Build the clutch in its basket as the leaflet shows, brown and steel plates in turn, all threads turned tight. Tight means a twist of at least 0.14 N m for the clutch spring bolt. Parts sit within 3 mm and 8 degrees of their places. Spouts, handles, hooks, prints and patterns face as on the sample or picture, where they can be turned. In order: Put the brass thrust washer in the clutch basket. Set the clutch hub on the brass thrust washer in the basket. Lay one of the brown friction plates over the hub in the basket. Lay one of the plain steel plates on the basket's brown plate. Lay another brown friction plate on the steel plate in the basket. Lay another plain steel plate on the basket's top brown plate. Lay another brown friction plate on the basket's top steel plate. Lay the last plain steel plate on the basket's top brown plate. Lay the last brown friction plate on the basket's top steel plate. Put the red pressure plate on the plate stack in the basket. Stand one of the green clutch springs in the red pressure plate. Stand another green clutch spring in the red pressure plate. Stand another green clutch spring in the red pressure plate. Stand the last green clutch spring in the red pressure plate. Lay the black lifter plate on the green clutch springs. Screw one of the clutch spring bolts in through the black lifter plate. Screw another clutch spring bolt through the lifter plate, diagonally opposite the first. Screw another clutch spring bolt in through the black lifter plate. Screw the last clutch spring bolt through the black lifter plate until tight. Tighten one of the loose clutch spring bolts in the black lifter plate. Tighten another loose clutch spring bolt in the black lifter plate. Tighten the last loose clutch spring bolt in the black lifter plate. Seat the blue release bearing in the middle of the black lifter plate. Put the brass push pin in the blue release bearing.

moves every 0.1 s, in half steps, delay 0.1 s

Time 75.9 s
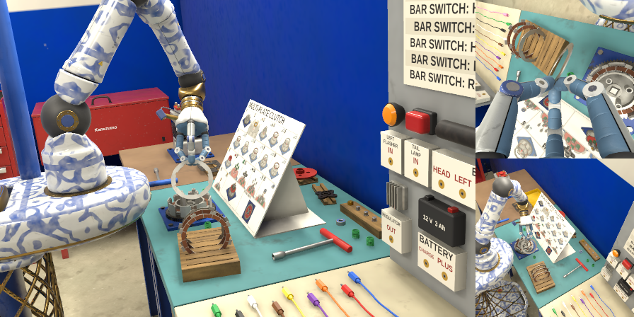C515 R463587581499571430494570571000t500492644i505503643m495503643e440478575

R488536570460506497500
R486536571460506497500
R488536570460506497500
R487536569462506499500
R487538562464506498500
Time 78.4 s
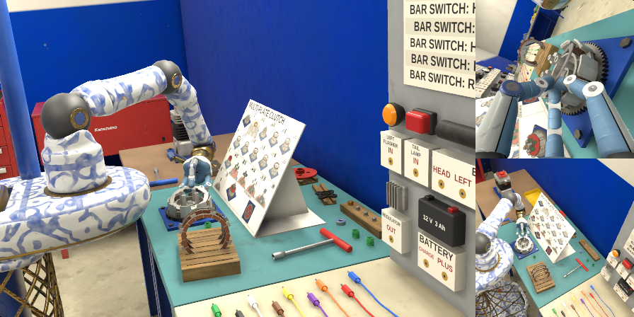C515 R458614607491519402502598519000t500491644i505503643m494503643e445538622

R500500500t500507496i491495495m508496495
Rt500506497i494496496m506497497
Rt500505498i495497497m504498498
R499500504t500503498i497498498m503499498
R502500529t500503499i498499499m502499499
R505498551t500502499i499499500m501500500e472534525
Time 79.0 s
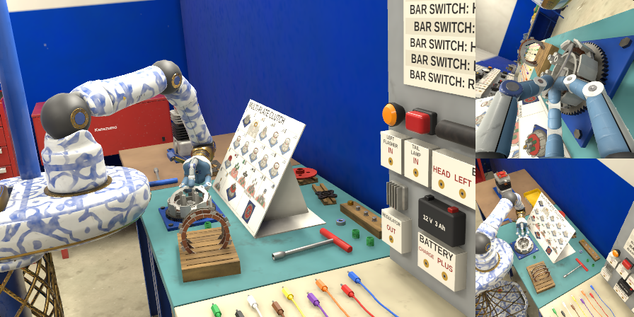C515 R458614607491519402502598519000t500489645i506503644m493504644e445538622

R504492543e473520521
R501488516t500497502i505503503m496503503
R500490500
Ri504503502
hold
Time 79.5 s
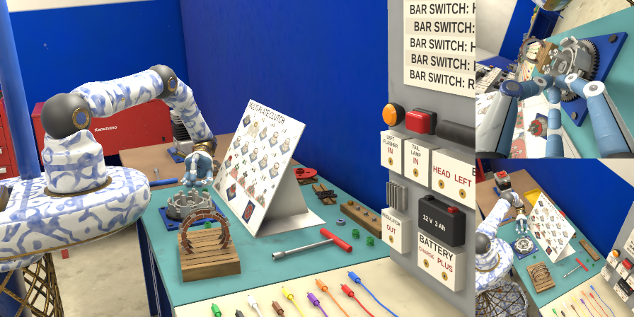C515 R459612614491520402502598519006t500489646i509505646m490505646e441541625

hold
R502492499
R502484499502500499500
R504472486510498499500
R507464469519496501500t500497500i502501500m498501500
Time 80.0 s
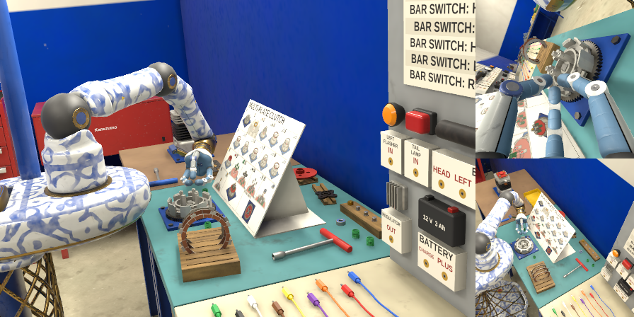C515 R459610614492521403502598521009t500488647i511506647m489506647e441540625

R511462440528496502500
R513466419536496502500t500498500
R513468404540494503500
R515468397543494504500
R514470393545494503500
